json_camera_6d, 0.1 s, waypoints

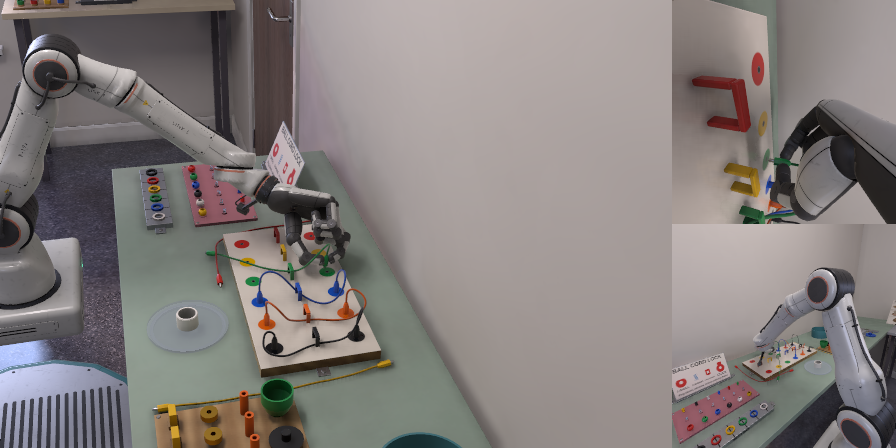R -15 84 1658, 33 89 -31, 92 -22 33, 0, tips 24 51 154, 26 78 157, 9 64 89, -14 61 79, -31 59 73. Base. Camera 1002, 4 -85 -53
{"arm": {"position": [-0.015, 0.084, 1.658], "rotation": [-0.220, 0.394, 0.892, 0.918, -0.224, 0.326], "gripper": 0.000, "thumb": [0.024, 0.051, 0.154], "index": [0.026, 0.078, 0.157], "middle": [0.009, 0.064, 0.089], "ring": [-0.014, 0.061, 0.079], "little": [-0.031, 0.059, 0.073]}, "base": [0.000, 0.000, 0.000]}

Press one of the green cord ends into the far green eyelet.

{"arm": {"position": [-0.012, 0.089, 1.659], "rotation": [-0.215, 0.393, 0.894, 0.919, -0.230, 0.322], "gripper": 0.000, "thumb": [0.026, 0.064, 0.147], "index": [0.029, 0.065, 0.149], "middle": [0.009, 0.064, 0.088], "ring": [-0.014, 0.061, 0.079], "little": [-0.030, 0.059, 0.073]}, "base": [0.000, 0.000, 0.000]}
